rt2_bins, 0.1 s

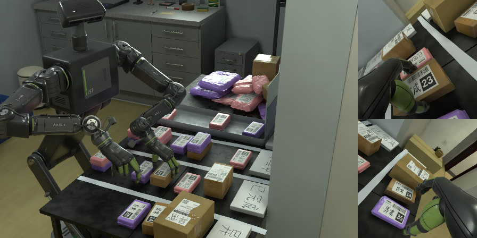R 469 -271 184, 7 2 -100, 99 14 7, 85, tips 15 -3 125, 24 97 126, 6 97 126, -10 40 66, -21 39 60. L 450 -11 46, 8 2 -100, -99 -14 -8, 64, tips 15 -8 125, 24 -87 126, 6 -87 125, -10 -43 56, -22 -42 51. Base. Camera 1377 -1248 1073, -51 74 -45, 83 56 -2

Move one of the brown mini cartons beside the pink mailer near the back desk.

0 128 128 128 128 128 128 30 128 128 128 128 128 128 128 128 128 128 128 128 128 128 128 131 129 122 128 128 128 124 128 128 128 128 128 128 128 128 128 128 128 128 128 128 128 128 128 128
